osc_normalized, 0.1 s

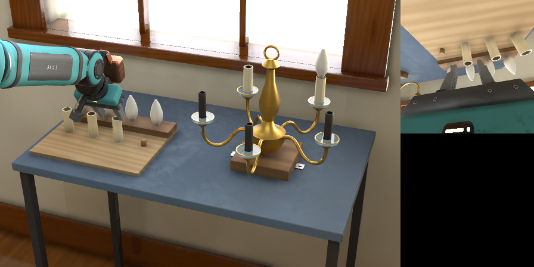R 673 5 108, 56 0 -83, -1 100 0, 44. Base. Camera -699 -711 912, 82 28 -49, 32 -95 -1

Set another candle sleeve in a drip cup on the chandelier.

[0.018, 0.000, -0.037, 0.000, 0.000, 0.000, 0.20, 0.000, 0.000, 0.000]
